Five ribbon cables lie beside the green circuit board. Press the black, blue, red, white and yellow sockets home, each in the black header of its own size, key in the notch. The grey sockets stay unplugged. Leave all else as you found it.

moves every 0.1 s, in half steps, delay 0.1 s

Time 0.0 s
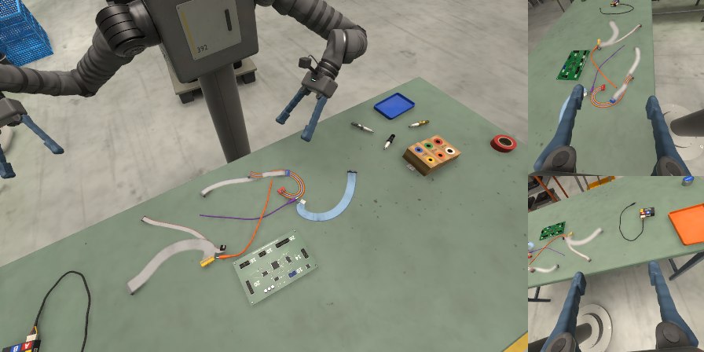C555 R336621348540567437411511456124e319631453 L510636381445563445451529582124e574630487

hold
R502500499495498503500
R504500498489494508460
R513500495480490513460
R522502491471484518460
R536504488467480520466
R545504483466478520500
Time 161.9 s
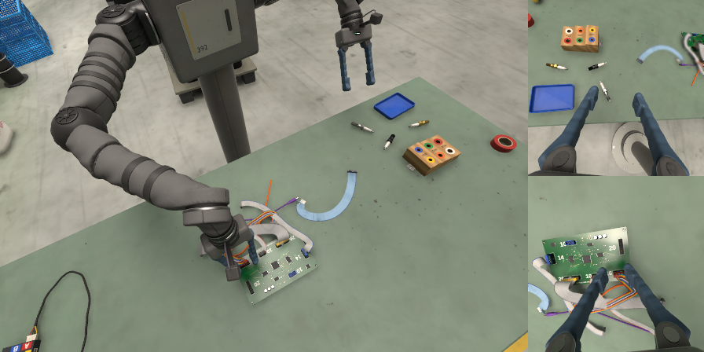C555 R476663292514598486413505451033e396588343 L567633422516578440405496469070e577584542

R501500502500500500474
R501502502
R499510503
R499520503
R501526502
R502528499
R502532499
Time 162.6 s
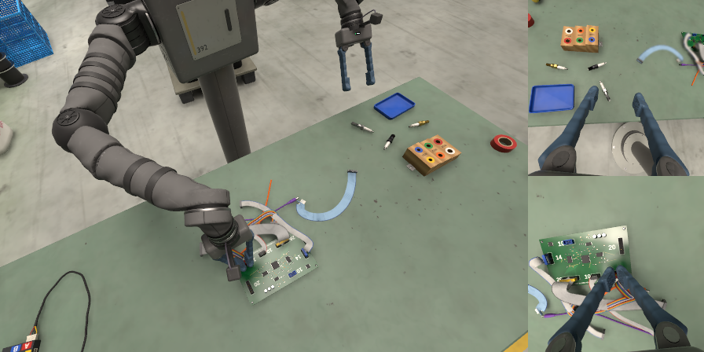C555 R476664292514598486413505451004e396589343 L567632422516578440405496469070e577584542

R502538499
R501540502502500499497
R502536504
R503536505
hold
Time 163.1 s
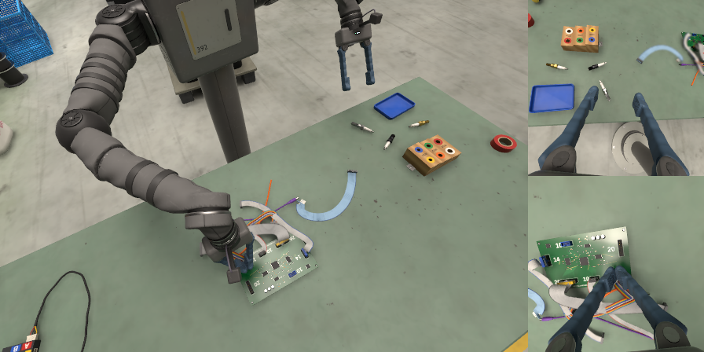C555 R476666291514598486413505451000e397590343 L567632422516578440405496469070e577584542

R503536505
hold
R503536505
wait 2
R502510504
R500486504499498498500
R505464509494494494500
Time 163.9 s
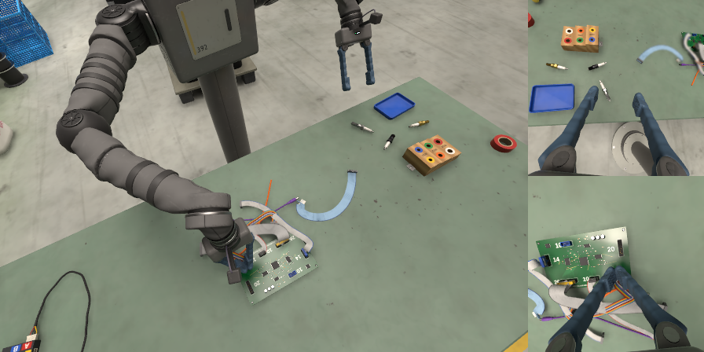C555 R476666291513598486413505451000e397590343 L567632422516578440405496469070e577584542

R509444518488490486540
R522434538480486479540e429474499
R533440557474482473540e420480504 L500500500
R545450580471480470540
R550462591471478470540
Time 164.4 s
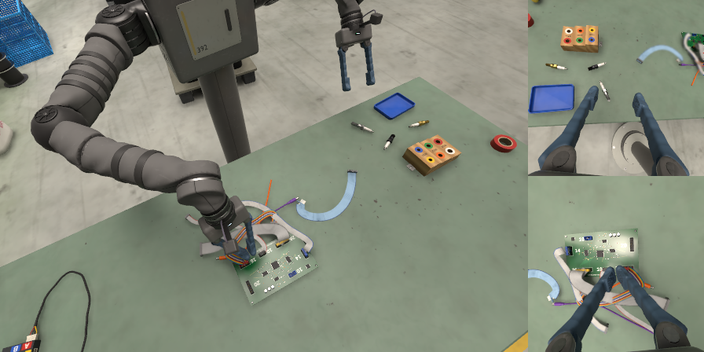C555 R479656297524594478417508444002e387586343 L567633422516578440405496469070e577584542

R555474600471476470535
R559484602472476469500
R561492603472476469500
R563502602472478469500
R564510600470478468500
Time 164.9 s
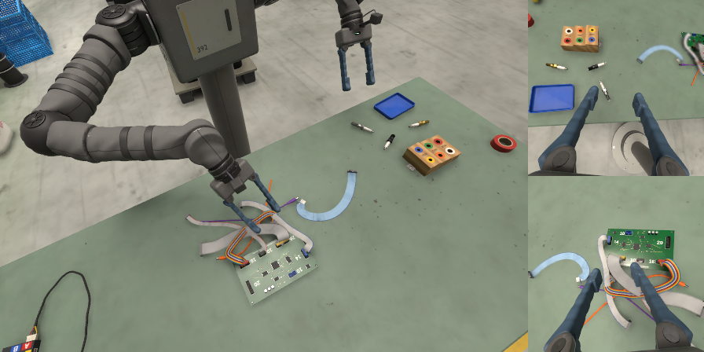C555 R492650319550578463431510428058e376590345 L567632422516578440405496469070e577584542

R565518597470478468500
R566528587470476468500
R564538575470478468500
R558548553473480471500
R545550533479484477500
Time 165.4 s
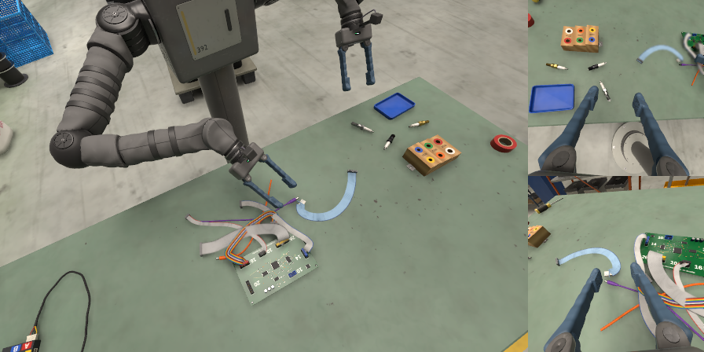C555 R505655336570559459445507417058e378605348 L567632422516578440405496469070e577584542

R527538513485490485500
R514520504492494493500
hold
hold
hold
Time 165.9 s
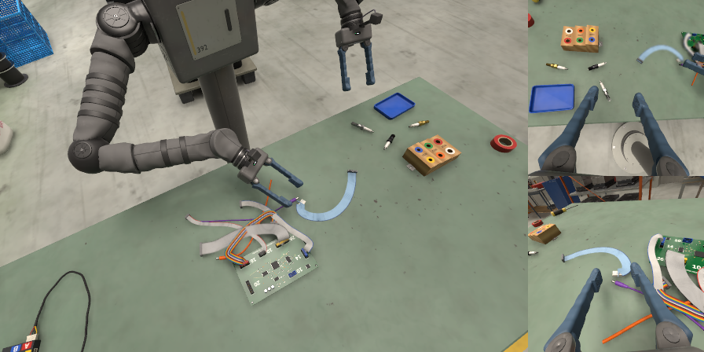C555 R511661341578547459452504412058e379616351 L567632422516578440405496469070e577584542

R514510488504500498481
R530520480505500497500
R535528477505500497500
R531530481504500495500
R517528489
R509526495
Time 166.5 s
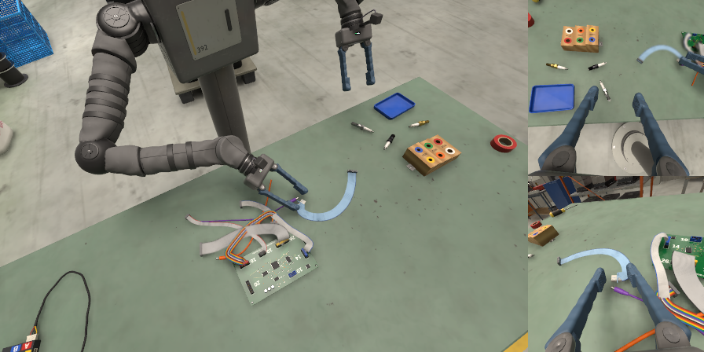C555 R515665338579547460452507413042e383618351 L567633422516578440405496469070e577584542

R502518499
hold
R498506501501500502486
hold
hold
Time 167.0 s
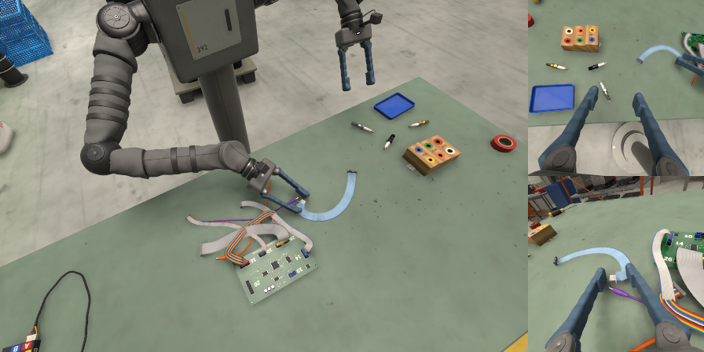C555 R517668337580545460452508413039e384620352 L567632422516578440405496469070e577584542

hold
hold
hold
hold
R500504500502500499494
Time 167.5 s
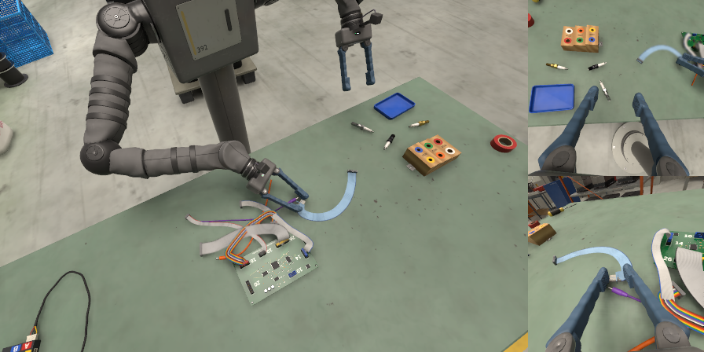C555 R517668337579546460452508413029e384620352 L567632422516578440405496469070e577584542

hold
hold
hold
R497490495503510501500
R498474488505520504500
R498452479507532505500
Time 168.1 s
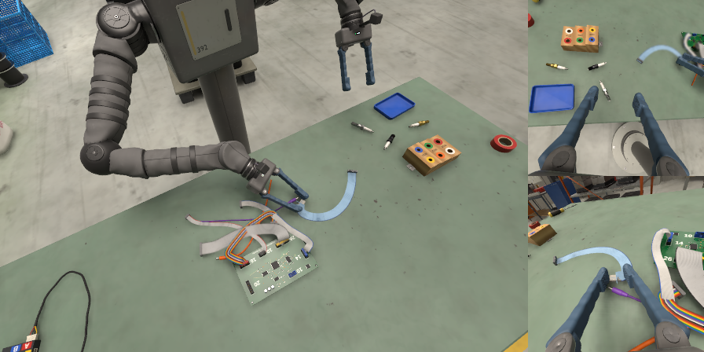C555 R517668337580546460452508413029e384620352 L567632422516578440405496469070e577584542

R498438470508538507500
R496434462512542505500
R494436449514544504500 L500500496
R495444439518544500500 L496500475496508505500
R495452426520544496500 L489500449491518509485
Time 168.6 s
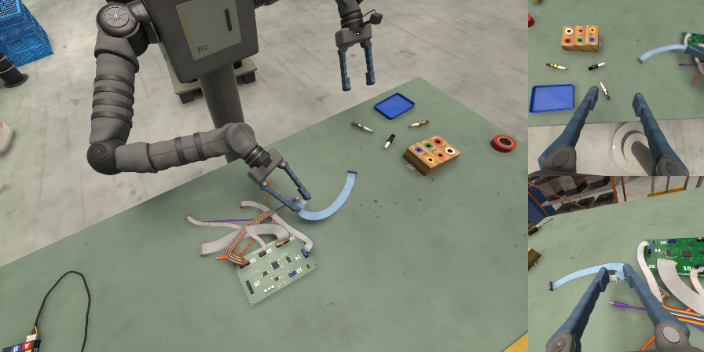C555 R516656330565552445430512430029e391618351 L567632422516578440405496469070e577584542

R494460415522542491500 L475500423487528514500
R493466409523540488500 L459500404483534516500
R490476404524536485500 L444500394483536516500e535460416
R488482400526536484500 L435500390482536514500
R484490397525536482500 L427502392484534513500
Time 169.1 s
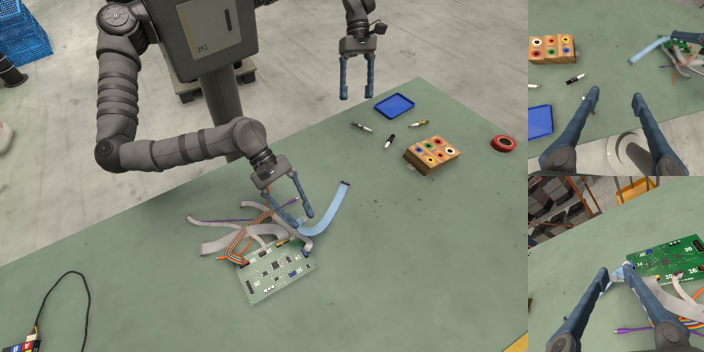C555 R514649314551558437415525454029e398615349 L562633409500575433402487485067e582577531

R482496397525536482500 L423502393485534510500
R476504395523536483500 L420502395486532507500
R471508393523536483500 L420502395488530507500e515478379
R466514396523536483500 L417504399487526505500e509482375
R461516401523538483500 L418506401488524504500
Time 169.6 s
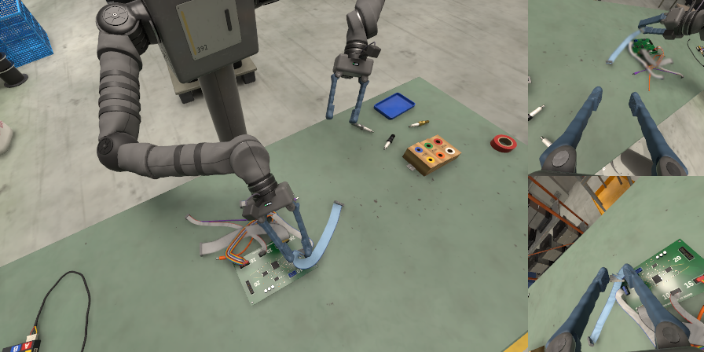C555 R510648290541565436411543487029e402612349 L545633384476566429403479513055e588571507

R455520406523538483500 L416508402489522501500
R450522413523538483500 L416506402490522498500
R444524419522536482500 L416508402489520497500e483504378
R438524426522536482500 L416508404489518497500e475508380
R432522436522536482500 L417510403488516495500e470512383
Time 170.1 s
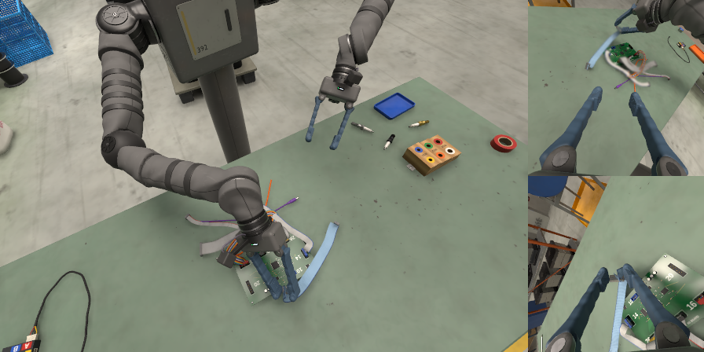C555 R501652270532572438418553519029e406611349 L528635363464561430407480530055e587570480

R427522443525536482500 L417510403490514494500e464518385
R420520456527536486500 L417512403489512492500e459524388
R415520463528536490500 L417512403489510492500e452528392
R414518478531534495500 L417514403488510490500e448534396
R412516488534532500500 L419514402487508489500e442538399
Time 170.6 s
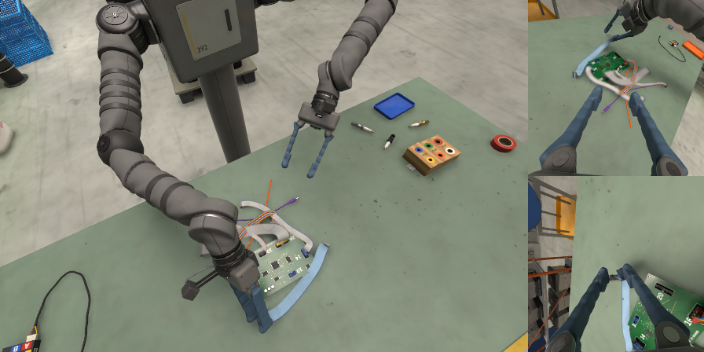C555 R487656259526578443432556547029e404609348 L512637345459558430410485540055e579573456

R415514502536528504500 L419518402486506487500e438544404
R423514513540524506500 L421520402486502487500e431548408
R438516528543520504500 L423520401485500485500
R455516539546514501500 L423522401485498485500
R478516552546508496500 L427526401483498484500
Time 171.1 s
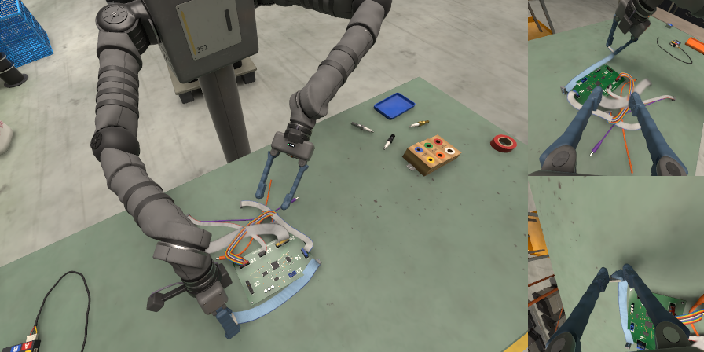C555 R468660259515592463446538575029e404605347 L493641322461555427411498546055e565581435

R499516562546504494500 L429532400482496483500e407566427
R513514563543502491500 L432536398479492482500e398572432
R519512558537500492500 L438540399479490482500
R514508540524500494500 L451542411480490483500
L467540429484490486500
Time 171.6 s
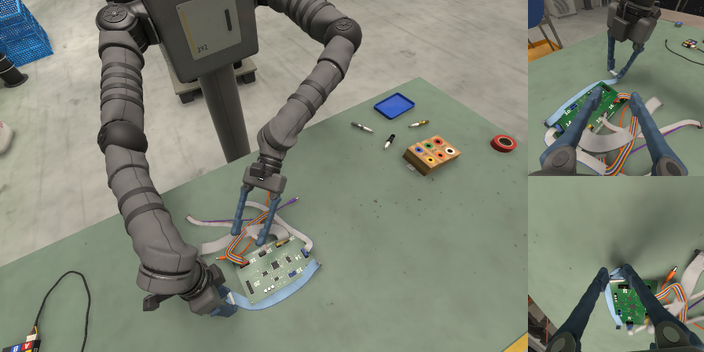C555 R466663270518598491450517585029e411601347 L479647303468551420411512544055e545594419

L484528457
L493514479
R500502500
L499502498497498499500
L500500500
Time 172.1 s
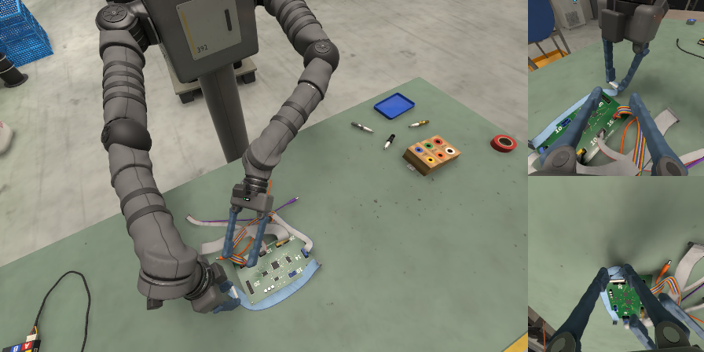C555 R468664273520598498450511586029e414600347 L473653291475546415410522538055e533602415

hold
hold
hold
hold
R509502504498504505500
R518506509496510509500
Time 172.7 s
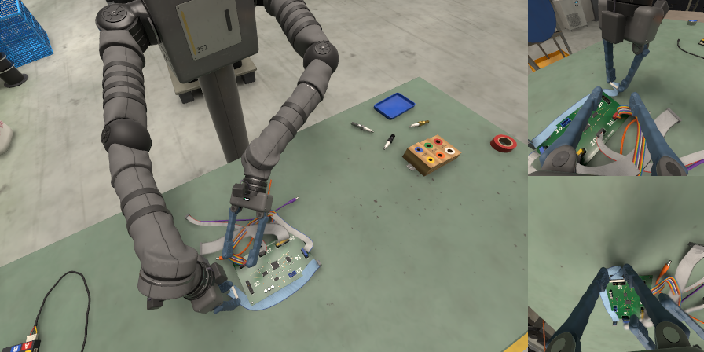C555 R468664273520598498450512586029e413601347 L473653291476545414410523537055e533603416

R527510513496510514500
R528512515495506512500
R528510515497502508500
R525508514
R519506510
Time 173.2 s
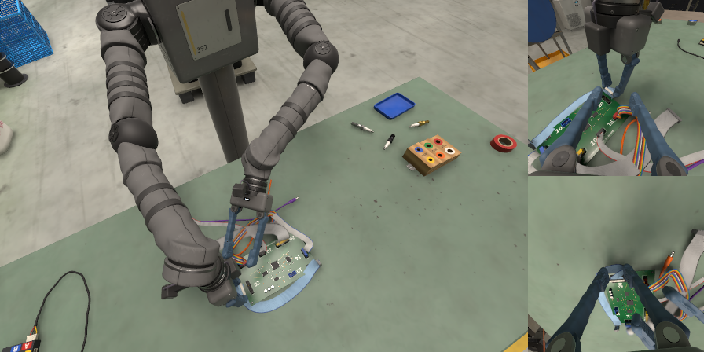C555 R472666276512599495454510588029e417601348 L473653291476545414410523537055e533603416

R513502507
R509502504
R506504503
R508506503
R509508504
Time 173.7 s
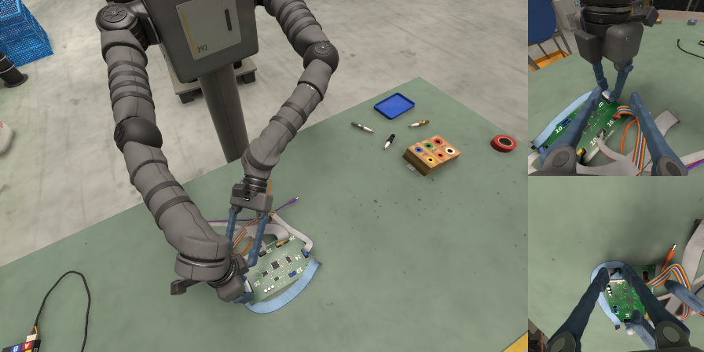C555 R475666277512599495454510588029e420602349 L473653291476545414410523537055e533603416

hold
hold
hold
hold
hold
